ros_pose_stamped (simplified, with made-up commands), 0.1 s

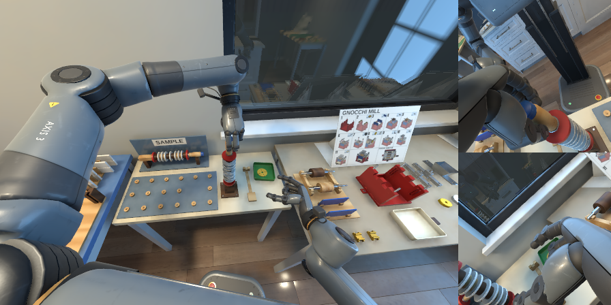R 433 -115 228, 43 84 -33, 86 -49 -13, 50, tips 16 1 123, 28 91 125, 6 44 74, -13 40 66. L 527 69 330, 1 1 -100, 92 39 1, 27, tips 16 -25 124, 26 -69 124, 6 -68 125, -14 -43 56. Head 8 47. Camera 130 11 715, 67 10 -73, 15 -99 0
right_pose: {position: {x: 0.4330, y: -0.1154, z: 0.2280}, orientation: {x: -0.724, y: -0.378, z: -0.471, w: 0.334}}
right_gripper: {position: 0.0499}
right_thumb: {thumb_x: 0.0163, thumb_y: 0.0010, thumb_z: 0.1234}
right_index: {index_x: 0.0276, index_y: 0.0912, index_z: 0.1254}
right_middle: {middle_x: 0.0056, middle_y: 0.0435, middle_z: 0.0745}
right_ring: {ring_x: -0.0131, ring_y: 0.0398, ring_z: 0.0662}
left_pose: {position: {x: 0.5267, y: 0.0694, z: 0.3304}, orientation: {x: 0.554, y: 0.833, z: 0.006, w: 0.001}}
left_gripper: {position: 0.0274}
left_thumb: {thumb_x: 0.0164, thumb_y: -0.0247, thumb_z: 0.1237}
left_index: {index_x: 0.0255, index_y: -0.0688, index_z: 0.1243}
left_middle: {middle_x: 0.0056, middle_y: -0.0684, middle_z: 0.1245}
left_ring: {ring_x: -0.0136, ring_y: -0.0429, ring_z: 0.0564}
head: {pan: 0.148, tilt: 0.822}

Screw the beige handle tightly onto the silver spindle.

right_pose: {position: {x: 0.4326, y: -0.1147, z: 0.2282}, orientation: {x: -0.724, y: -0.378, z: -0.471, w: 0.333}}
right_gripper: {position: 0.0500}
right_thumb: {thumb_x: 0.0165, thumb_y: 0.0012, thumb_z: 0.1234}
right_index: {index_x: 0.0276, index_y: 0.0907, index_z: 0.1253}
right_middle: {middle_x: 0.0056, middle_y: 0.0436, middle_z: 0.0744}
right_ring: {ring_x: -0.0131, ring_y: 0.0398, ring_z: 0.0663}
left_pose: {position: {x: 0.5264, y: 0.0701, z: 0.3312}, orientation: {x: 0.319, y: 0.948, z: 0.002, w: 0.003}}
left_gripper: {position: 0.0351}
left_thumb: {thumb_x: 0.0174, thumb_y: -0.0203, thumb_z: 0.1237}
left_index: {index_x: 0.0263, index_y: -0.0729, index_z: 0.1243}
left_middle: {middle_x: 0.0056, middle_y: -0.0716, middle_z: 0.1245}
left_ring: {ring_x: -0.0135, ring_y: -0.0402, ring_z: 0.0632}
